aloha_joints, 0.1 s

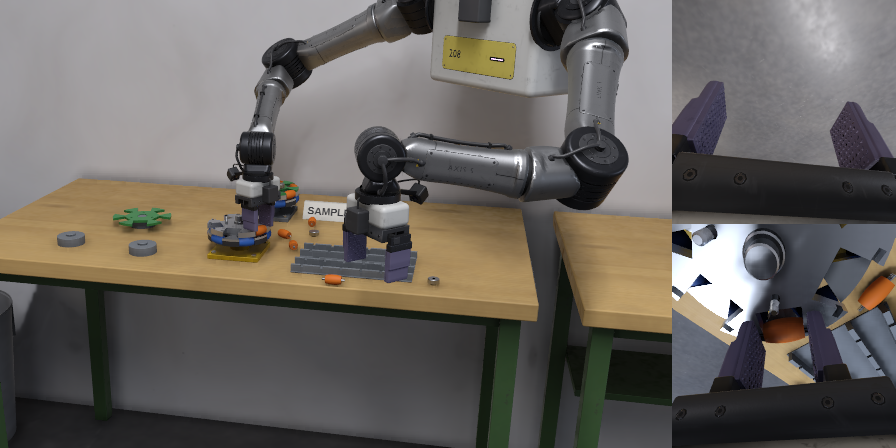R joints 51 54 -88 99 61 -65 -55, 433 -312 88, 0 0 -100, -96 -29 0, 40. L joints 44 37 -46 86 54 -98 32, 563 289 210, 0 0 -100, 0 100 0, 94. Torso joints 530. Base. Camera 1281 1199 645, -55 -78 -31, -82 57 2
[0.772, 0.642, -0.801, 1.494, 0.939, -1.705, 0.561, 1.00, 0.885, 0.943, -1.539, 1.726, 1.059, -1.133, -0.967, 0.42, 0.530, 0.000, 0.000, 0.000]

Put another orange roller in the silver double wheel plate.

[0.772, 0.642, -0.801, 1.494, 0.939, -1.705, 0.560, 1.00, 0.898, 0.951, -1.529, 1.778, 1.057, -1.170, -0.918, 0.45, 0.530, 0.000, 0.000, 0.000]
